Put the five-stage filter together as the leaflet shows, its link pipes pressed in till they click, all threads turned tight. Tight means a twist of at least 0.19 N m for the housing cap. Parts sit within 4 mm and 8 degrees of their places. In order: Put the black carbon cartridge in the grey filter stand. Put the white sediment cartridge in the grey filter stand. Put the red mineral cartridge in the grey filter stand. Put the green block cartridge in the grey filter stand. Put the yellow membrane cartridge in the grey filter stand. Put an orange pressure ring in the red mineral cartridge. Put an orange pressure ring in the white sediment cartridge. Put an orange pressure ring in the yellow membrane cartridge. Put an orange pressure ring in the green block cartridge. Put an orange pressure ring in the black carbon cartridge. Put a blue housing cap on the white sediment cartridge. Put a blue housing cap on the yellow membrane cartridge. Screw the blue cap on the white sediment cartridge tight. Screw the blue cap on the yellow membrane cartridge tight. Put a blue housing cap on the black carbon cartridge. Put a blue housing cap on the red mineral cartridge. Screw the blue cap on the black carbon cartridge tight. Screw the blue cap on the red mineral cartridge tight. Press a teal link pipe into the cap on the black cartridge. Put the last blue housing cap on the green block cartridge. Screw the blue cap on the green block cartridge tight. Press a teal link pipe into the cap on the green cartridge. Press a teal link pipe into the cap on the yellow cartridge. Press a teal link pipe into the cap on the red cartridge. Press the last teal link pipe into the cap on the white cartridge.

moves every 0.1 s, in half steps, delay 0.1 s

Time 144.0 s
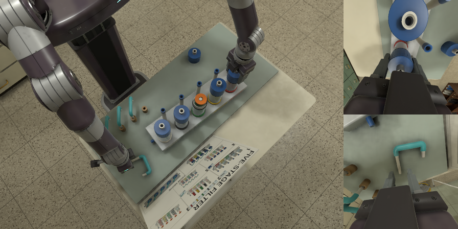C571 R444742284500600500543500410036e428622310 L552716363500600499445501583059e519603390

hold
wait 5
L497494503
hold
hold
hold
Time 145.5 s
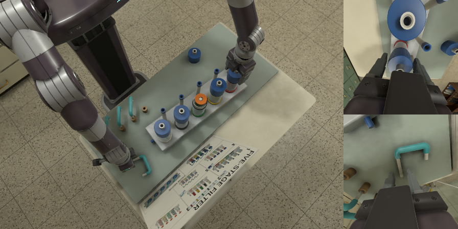C571 R444748285500600500543500410036e428627311 L552715363500600499446501584072e519603391

R499520502 L497460501
R497508501 L496444505500494500500
R497500501498500499464 L493438510500482500500
L484446518500458500500
L477464526502434501500
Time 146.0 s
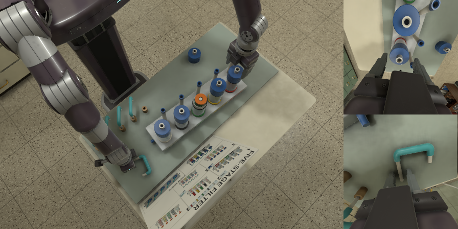C571 R444751285500600500543500410008e428630311 L551702365501600499433501574072e516590393

L471482531501416503500
L468496534499404502504
L468506536500400500500
L467510538500402500500
L467514538499402502500
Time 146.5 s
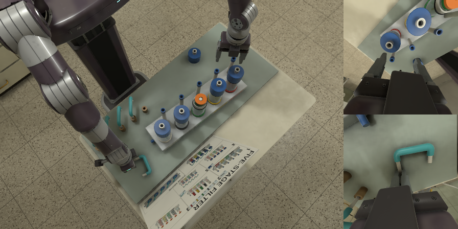C571 R444751285500600500543500410008e428630311 L543701374501600499400501496076e514584396

L467518538499400502500
L462524542500404500500
L455530549500412500500
L444544564499434502500
L432556577499460502500
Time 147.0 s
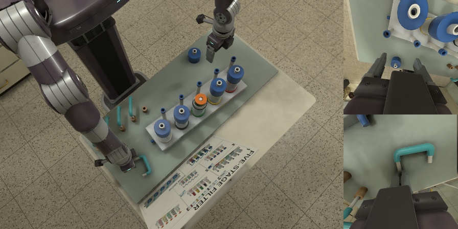C571 R444751285500600500543500410008e428630311 L532710387501600499435500424076e514586400

L429566580500472500500
L432570577500476500500
L442566564500482500500
L458560546500486500500
L478550524
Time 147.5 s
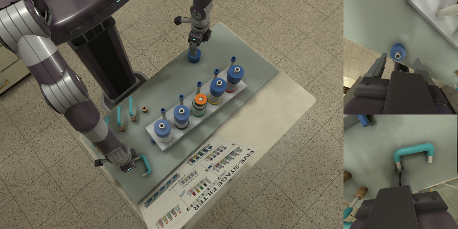C571 R444751285500600500543500410008e428630311 L516728405500600499453500412076e517601405

L491536510
L497518503500500500500
hold
L497498501
hold
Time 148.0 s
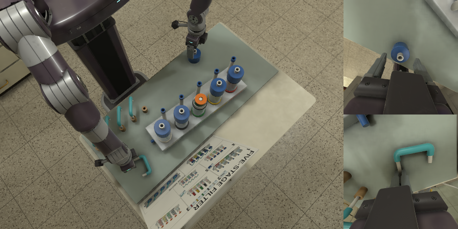C571 R444751285500600500543500410008e428630311 L515733406500600500454500411076e517606406

hold
hold
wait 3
L499500502
hold
hold
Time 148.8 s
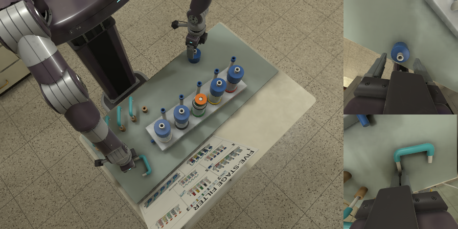C571 R444751285500600500543500410008e428630311 L515734406500600500454500411076e517607406

hold
L499514502
L501532503
L502544501
L500546500
L497540501
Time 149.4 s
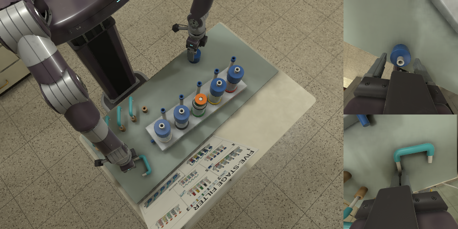C571 R444751285500600500543500410008e428630311 L516741406500600500454500411076e518616406

L499526502
L499512502
L499502502501500498460
L497500501500500500460
L497498501500500500460
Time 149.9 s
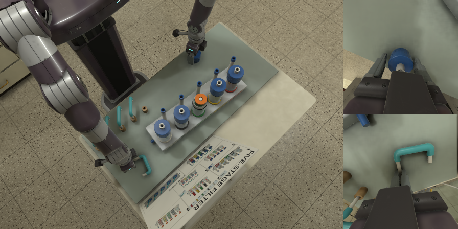C571 R444751285500600500543500410008e428630311 L516746406500600500454500411059e518620406

L497498501500500500490
L498496499500500500490
L500480500500500500490
L499462496
L500440481500504500500
